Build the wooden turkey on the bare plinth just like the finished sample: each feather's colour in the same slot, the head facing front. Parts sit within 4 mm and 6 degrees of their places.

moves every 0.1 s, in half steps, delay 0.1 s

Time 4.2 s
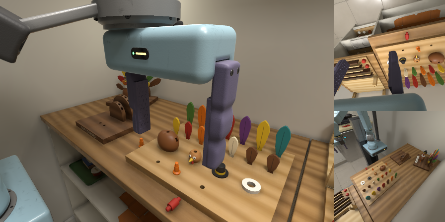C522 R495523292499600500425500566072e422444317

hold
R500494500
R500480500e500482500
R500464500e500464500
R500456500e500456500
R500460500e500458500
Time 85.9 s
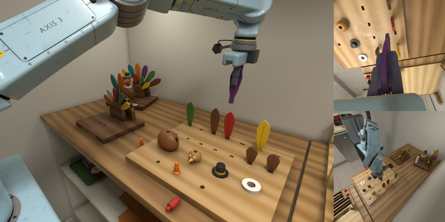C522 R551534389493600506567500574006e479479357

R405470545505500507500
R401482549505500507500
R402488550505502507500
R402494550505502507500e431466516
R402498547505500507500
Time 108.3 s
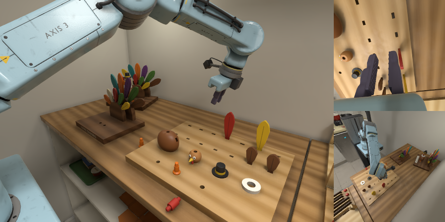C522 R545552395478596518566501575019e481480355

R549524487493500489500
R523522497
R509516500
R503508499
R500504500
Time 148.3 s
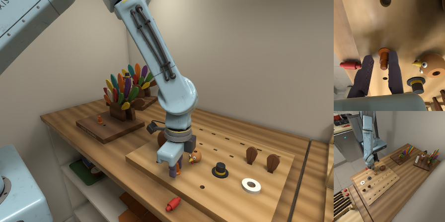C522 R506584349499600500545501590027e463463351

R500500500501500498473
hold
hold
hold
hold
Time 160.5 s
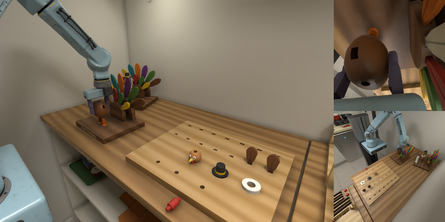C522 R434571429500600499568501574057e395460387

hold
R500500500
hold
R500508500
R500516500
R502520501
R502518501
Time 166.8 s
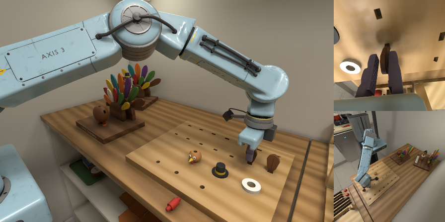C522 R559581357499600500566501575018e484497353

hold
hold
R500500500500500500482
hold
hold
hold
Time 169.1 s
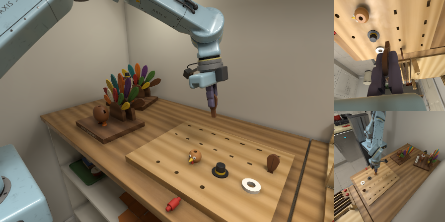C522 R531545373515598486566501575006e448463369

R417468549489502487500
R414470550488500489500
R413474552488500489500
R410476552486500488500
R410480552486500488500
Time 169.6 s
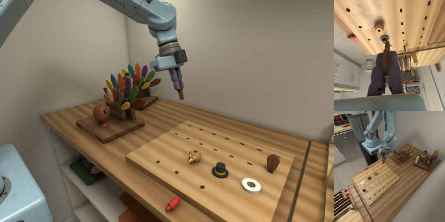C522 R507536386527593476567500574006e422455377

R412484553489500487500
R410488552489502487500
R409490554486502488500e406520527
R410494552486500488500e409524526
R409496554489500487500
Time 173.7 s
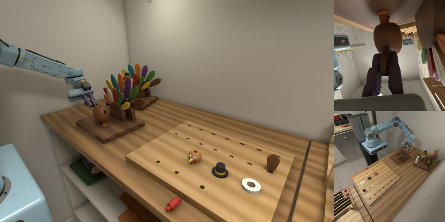C522 R422567432562552441568500573016e349505400

R499500502
R494494510
R486484520
R471468532
R463454537500500500503
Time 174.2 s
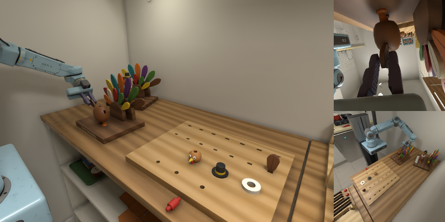C522 R420565435562552441568500573016e350505401

R484438523502500501503
R517426503504500505500
R546426480507500508500
R565432466508500509500
R577444458510500510500
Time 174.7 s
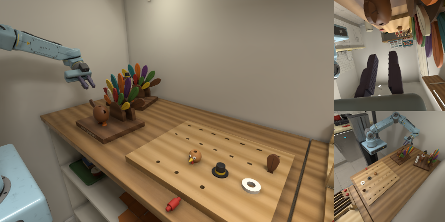C522 R422547437560557444568501573019e353494398

R581454454512500511500
R582462453511500513500e539442481
R587468448511500513500e545444482
R590476448512500511500
R590480448512500511500
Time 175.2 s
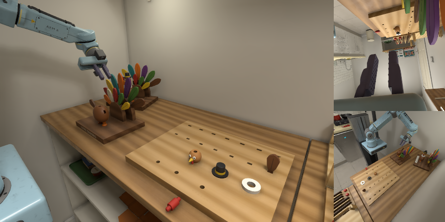C522 R445535423552569450568501573019e364476393

R589486449512498511500
R587490448512498511500
R591492446511500513500
R591496446511500513500
R588500447512500511500
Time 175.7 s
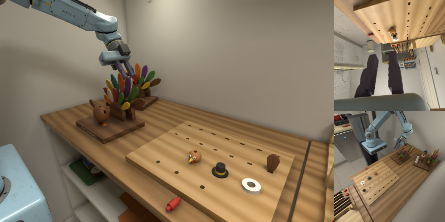C522 R471532409544580459568501573019e382463388

R588502447512500511500
R591504446511500513500
R590508448511498513500
R591510446512498511500
R591512446512500511500
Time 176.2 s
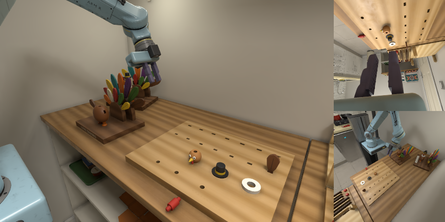C522 R495534394533589468567501574019e405456383

R587516448512500511500
R588518447512500511500
R588520447512500511500
R587522448511498513500
R587526448511498513500
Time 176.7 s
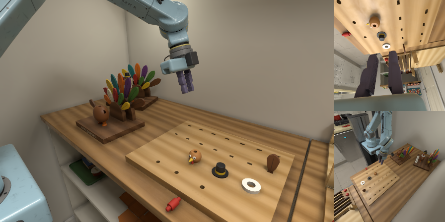C522 R520539379523595478567501574019e431457375

R587530448512500511500
R584532449512500511500
R583534451512500511500
R584540449512500511500
R584542449511498513500
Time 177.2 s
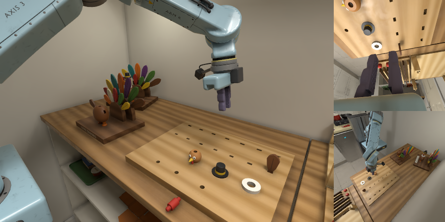C522 R543548365511599489567501574019e458468365

R582546453511498513500
R580552453510500510500
R573556457509500508500
R566558461506500506500
R548552472502500504500
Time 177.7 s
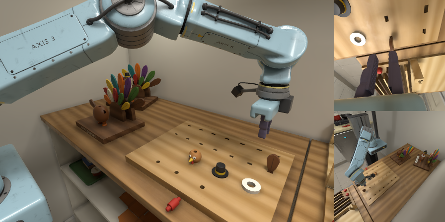C522 R565561352501600499567501575019e483490349

R529542486
R512526495
R504516498
hold
hold
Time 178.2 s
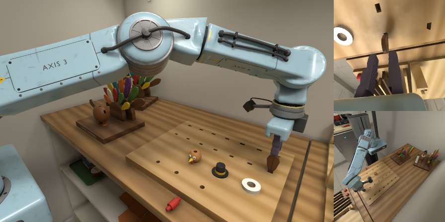C522 R570570349499600500567501575019e490504343

hold
R499510502
R500522500
R498536499502500501500
R498544496
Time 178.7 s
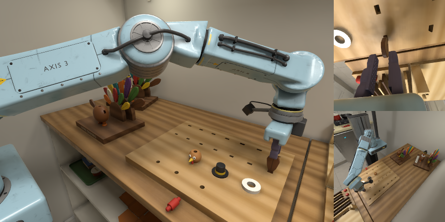C522 R570573349499600500567501575019e490504343

R498540496
R497530498
R497516498
R498508499
hold
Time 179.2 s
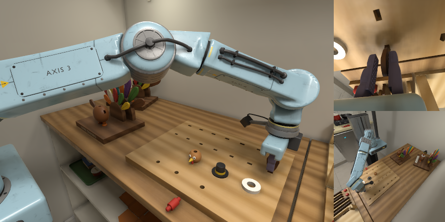C522 R569581348499600500567500575019e491507344

hold
R501500498500500500481
hold
hold
hold
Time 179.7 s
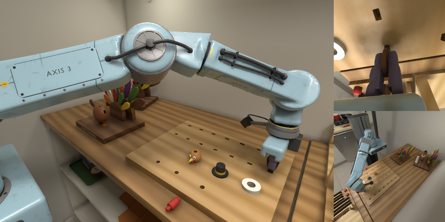C522 R570582348499600500567500575007e491508343

hold
hold
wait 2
R499486502
R497470501
R488456505
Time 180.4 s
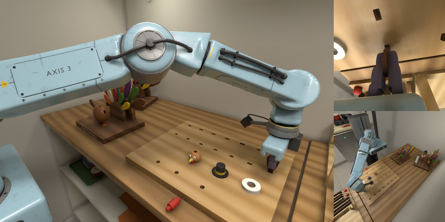C522 R569581348499600500567500575006e491507344

R472454512501502503500
R444462526505502507500
R417472536511500513500
R405478542514500515500
R402482547515500518500e455432523
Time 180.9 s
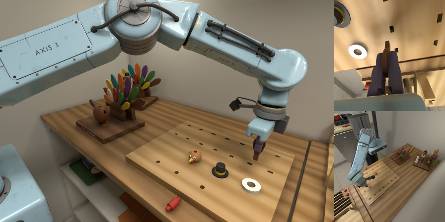C522 R558570353494600505567500574006e484491348

R399486548516500521500e457442519
R399488548516500521500
R399488548519500520500
R401488549519500520500
R402488547516500521500
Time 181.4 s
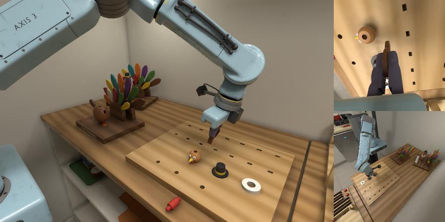C522 R530566366478596520567500574006e472474352

R402488547516500521500
R401488549517500519500
R399488548519500520500
R399488548518500522500
R401490549518500522500
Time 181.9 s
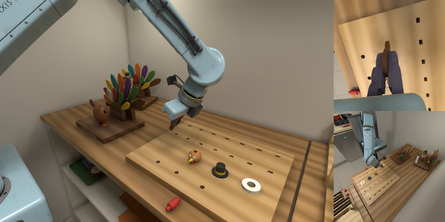C522 R503562379462586534568501574006e462463352

R401490549517500519500
R404490547517500519500
R403492548517500519500
R404494551517500519500
R401496552519500520500
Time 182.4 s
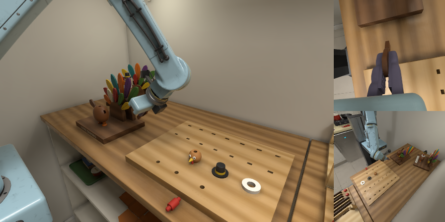C522 R476560393448571547568501573006e456457352

R407498550517500519500
R411504551516500516500
R418512550512500511500
R441516540507500508500
R461516528
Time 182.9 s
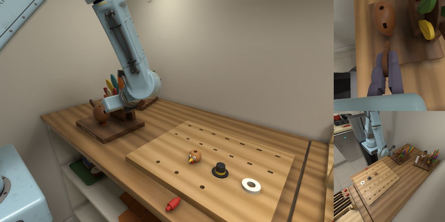C522 R450560407438555556568501573006e453458357

R479512516
R491508508
hold
R499502502
R500500500
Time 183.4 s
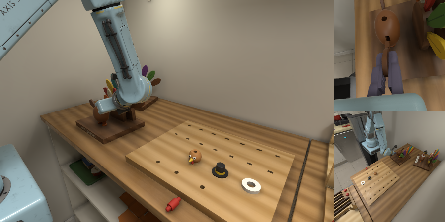C522 R444563411437553557568502573006e452460361

hold
R500500500
R495502504
R490506510499500502500
R488510514
R488510514
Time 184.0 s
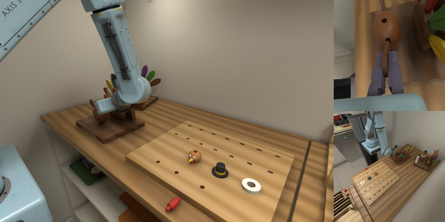C522 R443564412437553557568502573006e452460362

R485512514500498500500
R484514516499498502500
R488510514499498502500
R492506507
hold
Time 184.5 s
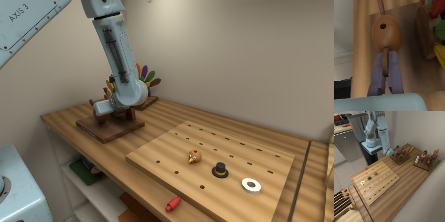C522 R439567416435552555567503574006e452463366

hold
hold
R500500500498500499510
hold
hold
hold
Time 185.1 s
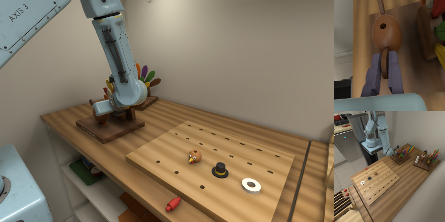C522 R439567417436553555567504574016e452463367

R506496497
R516490493
R531478478500498500500
R546464460
R555460444498490499517
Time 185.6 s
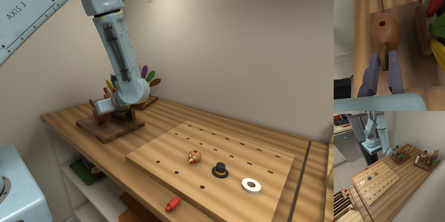C522 R442565414435553555566504575016e452462364

R553472436498476496500
R552484433497468494500
R546492432497464494500
R541500431497462494500
R541504431497462494500
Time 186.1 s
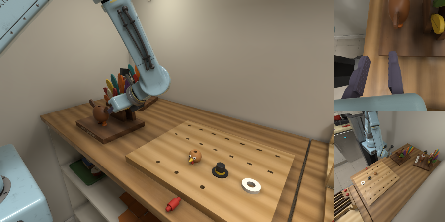C522 R456558397428557539549503587033e457459354

R540504433497464494500
R541506431498462492500
R541508431499462493500
R541510431499462493500
R541510431499462493500
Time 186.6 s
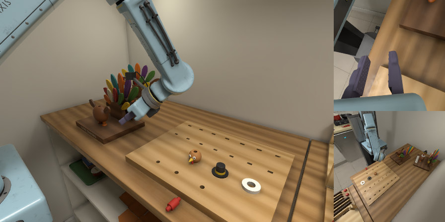C522 R468559378423562512517502599033e463462348

R541510431499462493500
R541510431499464493500
R540512433502464492500
R540514433502462492500
R543514432501462494500
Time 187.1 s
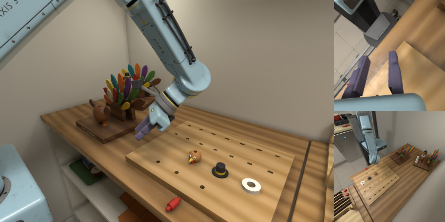C522 R479561359428568487483501598033e467464344

R543516432503462495500
R542518434504462493500
R542518434504462493500
R541522436504464493500
R542532439504464493500
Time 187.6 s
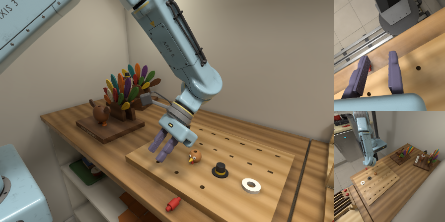C522 R491565341441573465450500586033e470466341

R539544444505466496500
R528550459504474498500
R516546477502484497500
R505536491
R501522498
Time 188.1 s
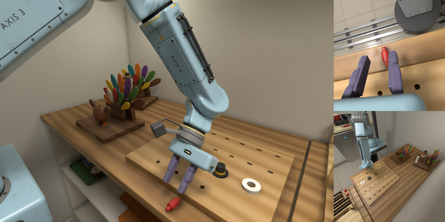C522 R500577328454576454429499571033e476472339

R500512500
hold
hold
hold
R500510500
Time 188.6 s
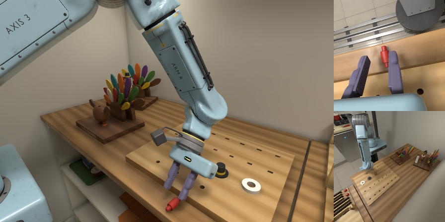C522 R500580328455576454429500570033e477474339

R500522500
R501530503
R500532500
R504528498501498498500
R506522494
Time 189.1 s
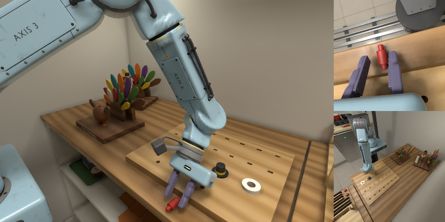C522 R500587328455576454429500570033e479478340

R505514496
R504510498
hold
hold
R500500500500500500467
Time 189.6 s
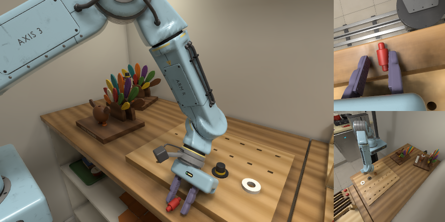C522 R501590327455577454428500570033e481480340

hold
hold
hold
hold
hold
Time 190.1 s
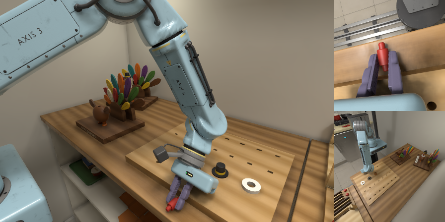C522 R501590327456577454428500570017e481480340

hold
hold
R500486500
R497468501500502500500
R491446508504504498500
R485434522506508494500
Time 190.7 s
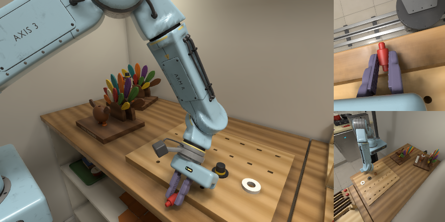C522 R500585327455577455429500570017e480478340

R474440538510514490500
R463456553516520484500
R460466558518524480500
R459470560517526478500
R461476561516526477500
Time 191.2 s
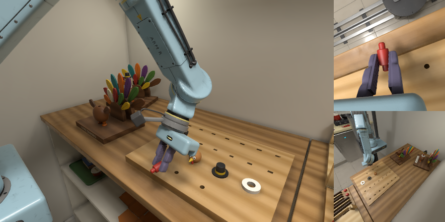C522 R492571340461588472442500581017e467461337

R462478559513524477500
R462478559513524477500
R461478561514526476500
R462480559512524475500
R462482559509524475500
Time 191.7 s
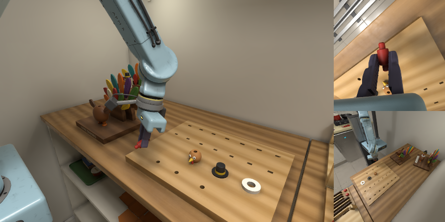C522 R481565356478597491463500593017e452449338

R461482561508524474500
R462480559508524474500
R461480556508524474500
R461482556506524473500
R463482557503524474500e432486530
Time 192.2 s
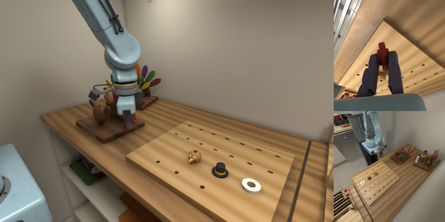C522 R470560372502600500486500599017e435441343

R465484554502524476500e438490529
R467484550500524475500e438494532
R467484550499522477500e439498534
R466484552499522477500e438502536
R463484553499524474500e440506537
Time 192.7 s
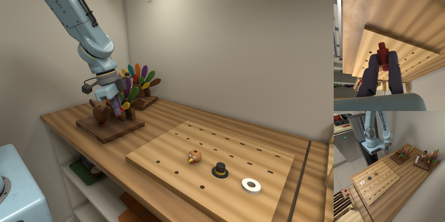C522 R461555387525597498507500600017e417439352

R459484555495526472500e441510540
R460484553494526474500
R459484555494526474500
R459484555493526473500
R460486553492526474500
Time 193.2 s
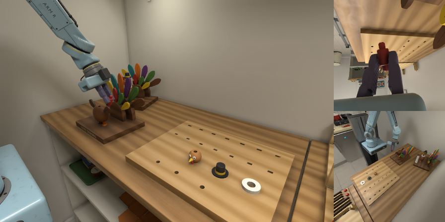C522 R450551402547587485530500595017e401442363

R460488553491524476500
R459490555489524475500
R457492556486526476500
R458500554487524479500
R455510555488520481500
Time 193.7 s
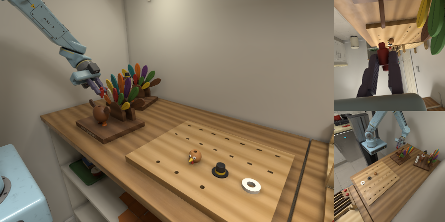C522 R438548417559571463552500585017e386453379

R462524547490514485500
R478536527495508493500
R492534509
R498522503
R500510500
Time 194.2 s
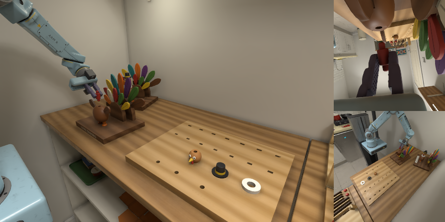C522 R431555425562564454560500580017e379467391

hold
hold
hold
R499508502
R499514502
R500518500501500498500
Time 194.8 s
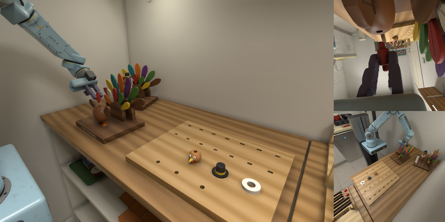C522 R431556425562564454560500580017e379468392

R500520500
R500520500
R500518500
R500512500
R501508503
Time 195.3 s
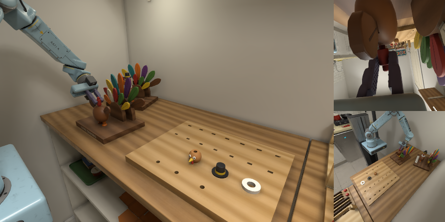C522 R431561425562564454560500580017e378471394

R502506501
R500502500
hold
hold
R500502500500500500510
